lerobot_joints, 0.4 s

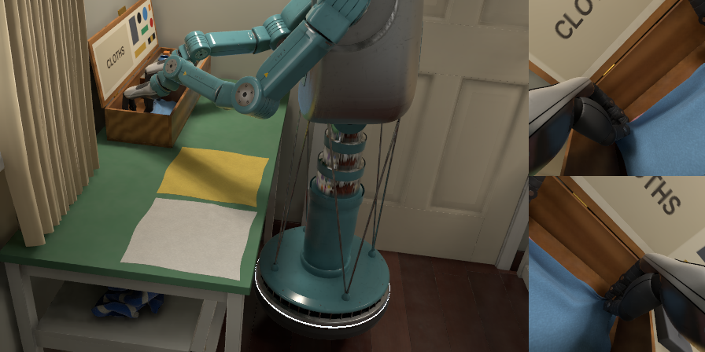R joints 41 9 -44 71 -3 -54 46, 617 -93 765, 18 1 -98, 98 2 18, 0, tips 15 31 124, 22 44 124, 4 44 124. L joints 39 8 -42 73 -6 -56 47, 614 97 767, 18 0 -98, -98 -2 -18, 0, tips 15 -31 124, 22 -44 123, 5 -44 124. Torso joints 301. Base. Camera 88 1511 1493, 8 -85 -52, -99 -14 7
{"right_j1.pos": 40.6, "right_j2.pos": 9.0, "right_j3.pos": -44.1, "right_j4.pos": 71.2, "right_j5.pos": -3.2, "right_j6.pos": -54.1, "right_j7.pos": 45.8, "right_grip.pos": 0, "right_thumb_x.pos": 15.2, "right_thumb_y.pos": 30.8, "right_thumb_z.pos": 123.9, "right_index_x.pos": 21.9, "right_index_y.pos": 44.1, "right_index_z.pos": 123.5, "right_middle_x.pos": 3.8, "right_middle_y.pos": 44.3, "right_middle_z.pos": 124.4, "left_j1.pos": 39.3, "left_j2.pos": 8.4, "left_j3.pos": -42.5, "left_j4.pos": 72.7, "left_j5.pos": -6.3, "left_j6.pos": -56.3, "left_j7.pos": 47.3, "left_grip.pos": 0, "left_thumb_x.pos": 15.2, "left_thumb_y.pos": -30.5, "left_thumb_z.pos": 123.5, "left_index_x.pos": 21.6, "left_index_y.pos": -43.7, "left_index_z.pos": 123.3, "left_middle_x.pos": 5.0, "left_middle_y.pos": -43.7, "left_middle_z.pos": 123.6, "t1.pos": 300.8, "forward.pos": 0.0, "left.pos": 0.0, "turn_left.pos": 0.0}

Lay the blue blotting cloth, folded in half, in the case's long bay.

{"right_j1.pos": 41.9, "right_j2.pos": 7.8, "right_j3.pos": -44.0, "right_j4.pos": 67.2, "right_j5.pos": -4.6, "right_j6.pos": -50.8, "right_j7.pos": 46.3, "right_grip.pos": 0, "right_thumb_x.pos": 16.1, "right_thumb_y.pos": 42.1, "right_thumb_z.pos": 120.6, "right_index_x.pos": 20.3, "right_index_y.pos": 38.4, "right_index_z.pos": 121.1, "right_middle_x.pos": 4.1, "right_middle_y.pos": 42.4, "right_middle_z.pos": 123.4, "left_j1.pos": 40.5, "left_j2.pos": 7.4, "left_j3.pos": -42.3, "left_j4.pos": 68.8, "left_j5.pos": -7.5, "left_j6.pos": -52.9, "left_j7.pos": 48.0, "left_grip.pos": 0, "left_thumb_x.pos": 16.3, "left_thumb_y.pos": -40.5, "left_thumb_z.pos": 120.8, "left_index_x.pos": 20.3, "left_index_y.pos": -38.6, "left_index_z.pos": 121.3, "left_middle_x.pos": 5.0, "left_middle_y.pos": -42.1, "left_middle_z.pos": 122.7, "t1.pos": 300.8, "forward.pos": -0.1, "left.pos": 0.2, "turn_left.pos": 0.0}
